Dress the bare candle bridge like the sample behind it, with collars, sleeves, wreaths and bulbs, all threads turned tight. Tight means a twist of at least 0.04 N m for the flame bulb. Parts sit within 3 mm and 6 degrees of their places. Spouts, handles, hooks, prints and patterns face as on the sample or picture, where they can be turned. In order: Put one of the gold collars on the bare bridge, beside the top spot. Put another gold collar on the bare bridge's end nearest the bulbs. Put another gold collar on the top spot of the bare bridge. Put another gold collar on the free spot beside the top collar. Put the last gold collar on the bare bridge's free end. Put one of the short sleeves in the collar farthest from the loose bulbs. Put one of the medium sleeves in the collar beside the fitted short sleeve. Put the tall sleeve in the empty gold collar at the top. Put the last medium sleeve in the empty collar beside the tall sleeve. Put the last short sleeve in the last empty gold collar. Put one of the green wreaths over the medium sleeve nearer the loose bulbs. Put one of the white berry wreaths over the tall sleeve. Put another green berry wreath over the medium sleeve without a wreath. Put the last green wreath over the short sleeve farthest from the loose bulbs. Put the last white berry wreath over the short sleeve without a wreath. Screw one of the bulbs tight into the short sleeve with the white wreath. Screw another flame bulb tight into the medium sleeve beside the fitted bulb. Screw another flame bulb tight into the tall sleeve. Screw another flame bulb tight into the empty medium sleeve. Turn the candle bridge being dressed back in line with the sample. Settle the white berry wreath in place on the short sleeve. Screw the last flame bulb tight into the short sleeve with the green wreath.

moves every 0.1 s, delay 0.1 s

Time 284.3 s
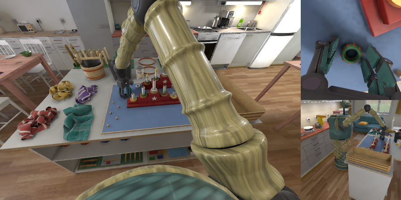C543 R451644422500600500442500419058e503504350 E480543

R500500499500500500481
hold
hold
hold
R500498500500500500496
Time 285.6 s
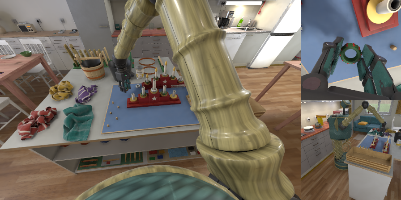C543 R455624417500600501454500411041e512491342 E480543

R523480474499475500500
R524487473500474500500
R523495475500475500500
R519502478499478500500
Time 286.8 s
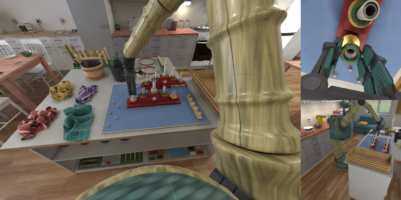C543 R471618400501600500511499401041e535480338 E480543

R500512500
R500513500
R500519500
R500525500
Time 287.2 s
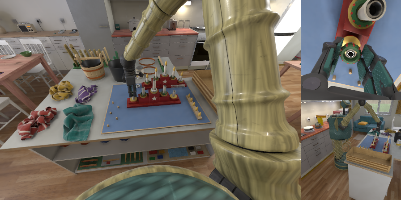C543 R471623400501600499511499401041e533482340 E480543

R500523500
R500515500
R500507499501500501500
hold
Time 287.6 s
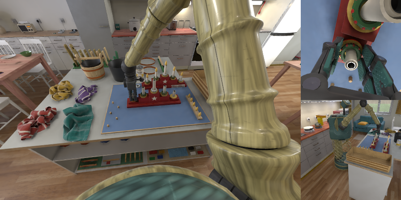C543 R471632400501600499511499401041e530486343 E480543

hold
hold
hold
R500500500500500500517
hold
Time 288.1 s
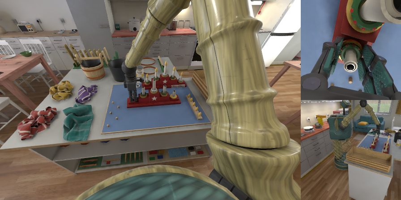C543 R471632400500600500511500401041e530486344 E480543

hold
hold
R500498500
R500490500
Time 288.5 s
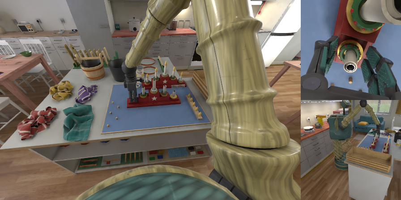C543 R471632400500600500511500401058e530486344 E480543

R500480500
R500468504
R500463511500499500500
R501470524500498500500
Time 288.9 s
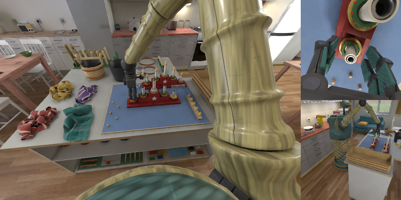C543 R471624401500600500511500401058e533483341 E480543

R502484535
R501498546500498500500
R501507551500497500500
R502513552500496500500
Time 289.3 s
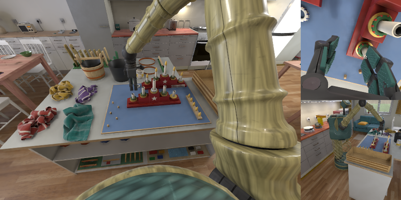C543 R472616415500600500514500401058e537485345 E480543

R502517552500497500500
R502521551501497500500
R502524549501497500500
R501527544501498500500
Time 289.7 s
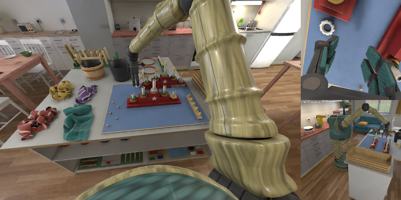C543 R473623437500600499519499402058e536500358 E480543

R501530537501498500500
R500527524
R500521512
R499511504
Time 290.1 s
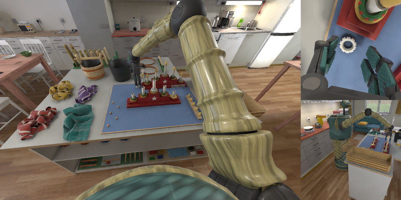C543 R474634452500600499521499402058e533516367 E480543

R499504500
hold
hold
R500507499
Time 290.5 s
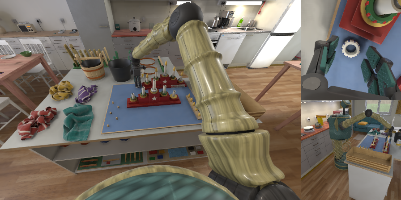C543 R474637454500600500521500402058e532518369 E480543

R500514499
R500516500
R499512500
R499506499
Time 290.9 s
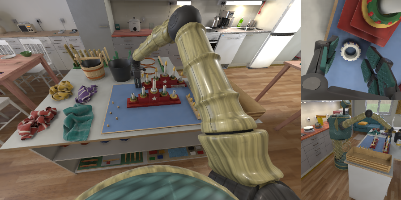C543 R474642454500600500521500402058e532520370 E480543

R500502499
hold
hold
R500500500500500500480
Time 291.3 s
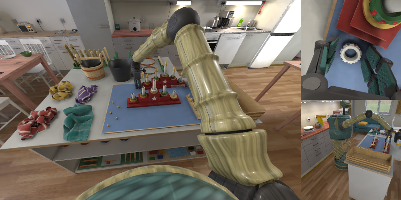C543 R474644454500600500521500402058e531521370 E480543

hold
hold
hold
R499498500e504501501
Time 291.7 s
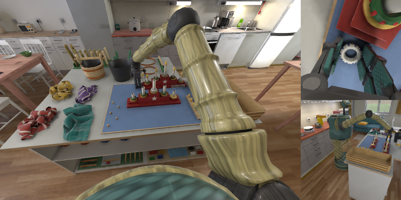C543 R474644454500600500521500402041e531521370 E480543

R500491499500500500496e505497499
R501483499
R502470499
R502460498
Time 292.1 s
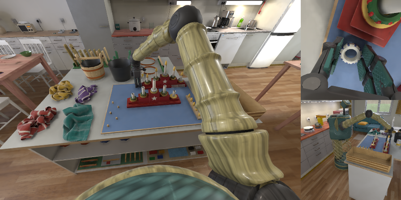C543 R474640453500600500521500402041e533520369 E480543

R506452495
R511450493
R517450490
R522455486
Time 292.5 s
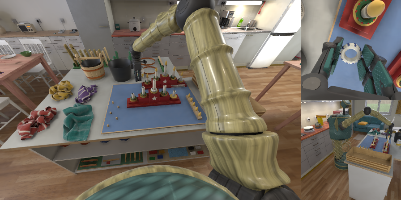C543 R477621452500600500521500402041e538508364 E480543

R527463483
R531471480
R535480477
R539487475
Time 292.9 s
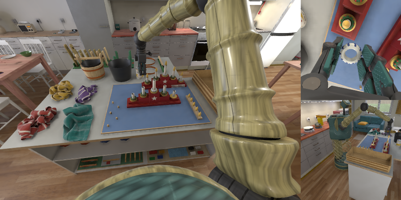C543 R488605445500600500521500402041e549495355 E480543

R542493473
R544495472
R545496472
R545496472
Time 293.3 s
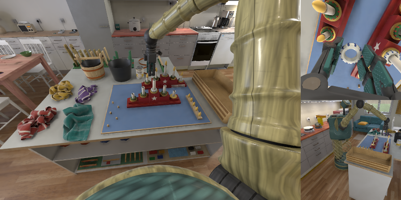C543 R505601433499600500521500402041e564486345 E480543

R545496471e539487476
R545497471e538489475
R544501472e535491476
R542506473e532494477
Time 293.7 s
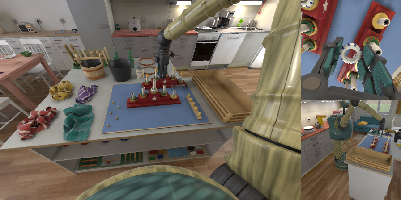C543 R524600421499600500521500402041e581480334 E480543

R538513476500500499500e527497483
R533521480
R524529485
R516534490
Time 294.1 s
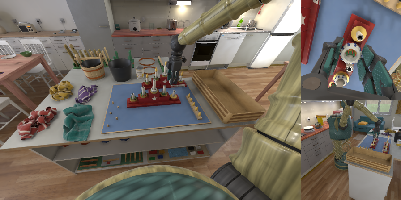C543 R541605411500600500521501402041e593479327 E480543

R508528495
R503519498
R500509499
hold
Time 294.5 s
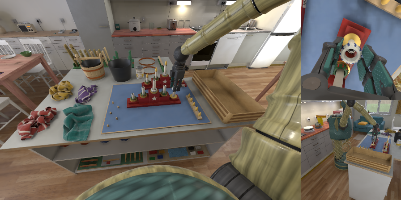C543 R546617408500600500521500402041e594481330 E480543

hold
hold
R500504500
R500508500
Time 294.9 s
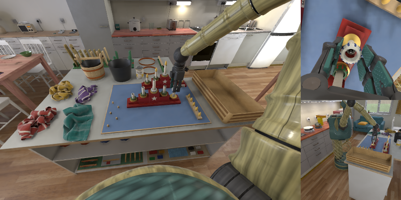C543 R546618408500600500521500402041e594482330 E480543

R500512500
R500513501
R500519500
R500524500
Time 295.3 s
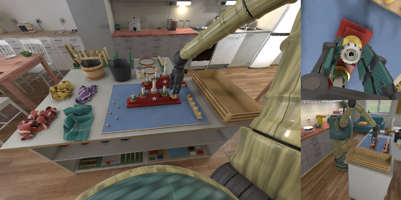C543 R546623408500600500521500402041e593483333 E480543

R500522500
R500516499
R499507499
hold
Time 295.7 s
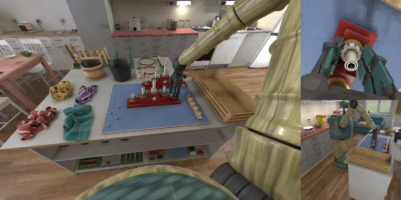C543 R546632408500600500521500402041e590486338 E480543

hold
R500500499
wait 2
R500499500500500500513
hold
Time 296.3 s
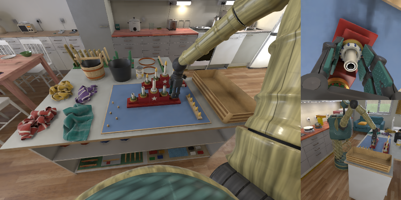C543 R546632408500600500521500402041e590487338 E480543

hold
R499500500
R499495500
R499486500
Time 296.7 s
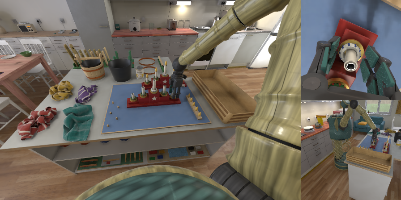C543 R546632408500600500521500402054e590487338 E480543

R502475500500497500500
R507466500500492500500
R513467502500484500500
R520476504500476500500e539509485
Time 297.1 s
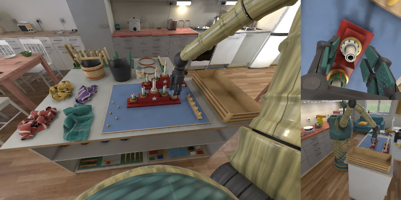C543 R547623408500600500527500404054e595484333 E480543

R526488505500471500500e543517490
R528496505500468499500e543521493
R528500504500467499500
R527503504500467499500
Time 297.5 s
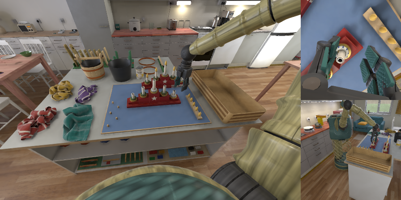C543 R557616410500600500563500422054e612489327 E480543

R528506505500467500500
R528510505500467500500
R527514505500468499500
R525518504500470499500
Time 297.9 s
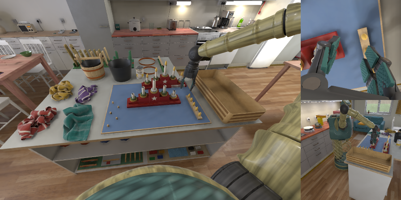C543 R569619412499600500592501461054e628501326 E480543

R518520503500478499500e520525502
R511520501500487500500e512518504
R504514501500494500500e504509504
R500506500
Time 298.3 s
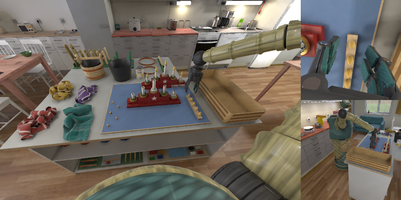C543 R577627413500600500600500494054e636511326 E480543

hold
hold
hold
R500507500
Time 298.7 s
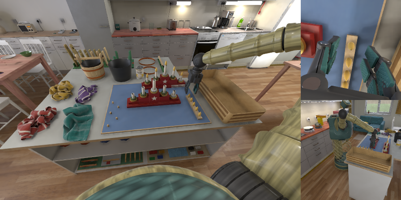C543 R578629414500600500600500496054e637512327 E480543

R500514499
R500520499
R499521500
R499518500
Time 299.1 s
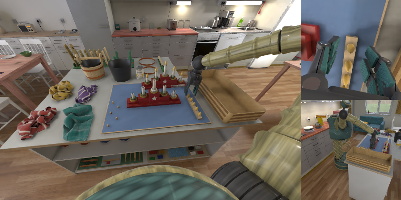C543 R578634413500600500600500496054e636513329 E480543

R499513500
R500506499
hold
hold
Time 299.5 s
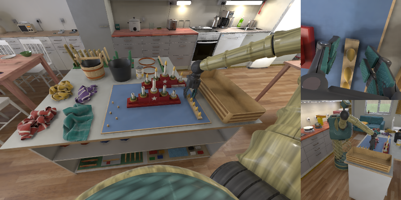C543 R578640413500600500600500496054e635515332 E480543

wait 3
R499499500
hold
hold
R499500499
hold
R499498499
R499493500e503500497
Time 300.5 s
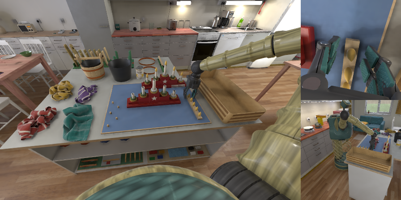C543 R578640413500600500600500496054e635515332 E480543

R500487500
R500481499
R499476499
R499479499
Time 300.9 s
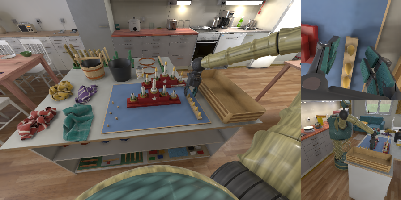C543 R578634413500600500600500495054e636514329 E480543

R499485499
R500493500
hold
hold
